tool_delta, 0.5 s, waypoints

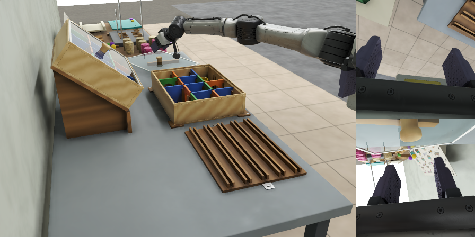R -103 436 1594, -56 64 53, -68 0 -73, 52. L 335 246 535, 0 100 0, -52 0 85, 94. Base. Camera 1330, -1 46 89, 100 2 0

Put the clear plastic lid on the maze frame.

R517501514 L500500502500500500500 B500500500
